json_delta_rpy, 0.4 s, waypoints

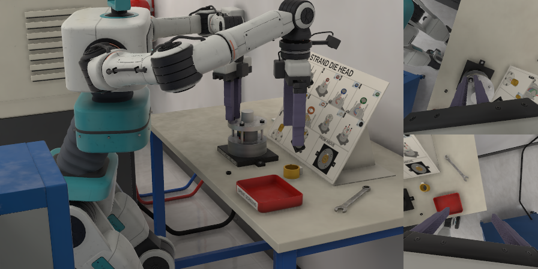R 479 -345 225, 0 0 -100, 0 -100 0, 128. L 372 109 121, 0 0 -100, 64 77 0, 19. Base. Camera 255 -1767 706, 1 95 -32, 100 -2 -2

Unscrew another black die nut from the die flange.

{"left": {"position": {"x": 0.0, "y": 0.0, "z": 0.1}, "rotation": {"roll": 0.0, "pitch": 0.1, "yaw": 0.1}, "grip": 0.00}, "base": {"forward": -0.3, "left": 0.0, "turn_left": 0.0}}
